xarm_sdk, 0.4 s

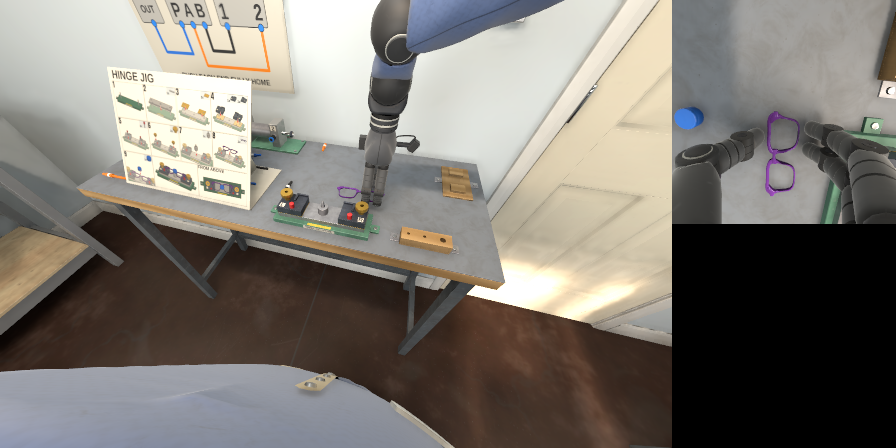R 612 113 24, 0 0 -100, -99 -16 0, 50, tips 0 -37 177, 15 36 179, -15 36 178. Base. Camera 128 27 426, 61 25 -75, 38 -93 0
arm.set_servo_cartesian([611.7, 113.5, 24.2, 179.9, 0.0, -81.0])
arm.set_gripper_position(280)
arm.move_thumb(0.0, -37.0, 176.8)
arm.move_index(15.2, 35.9, 178.6)
arm.move_middle(-15.2, 35.6, 177.9)
base.move(0.0, 0.0, 0.0)

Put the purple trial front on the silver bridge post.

arm.set_servo_cartesian([612.3, 113.5, 23.1, 179.9, 0.1, -81.0])
arm.set_gripper_position(249)
arm.move_thumb(0.0, -32.0, 176.8)
arm.move_index(15.2, 29.9, 178.6)
arm.move_middle(-15.2, 30.6, 177.9)
